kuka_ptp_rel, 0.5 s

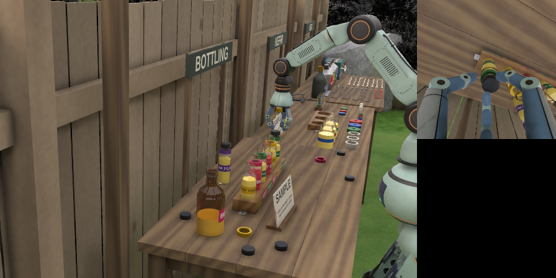R joints 14 31 90 2 54 -98, 523 -127 191, -1 1 -100, 13 99 1, 41, tips 0 -29 145, 26 13 145, -24 14 145. Torso joints 307. Base. Camera 153 1870 743, 31 -90 -30, -94 -34 4

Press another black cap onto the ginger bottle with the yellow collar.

PTP_REL {A1 10.86, A2 -3.30, A3 8.24, A4 0.98, A5 -4.84, A6 -11.55}
GRIP(50.4)
SET_thumb({thumb_x 0.0, thumb_y -4.6, thumb_z 1.1})
SET_index({index_x 2.1, index_y 2.0, index_z 1.0})
SET_middle({middle_x -4.2, middle_y 2.1, middle_z 1.8})
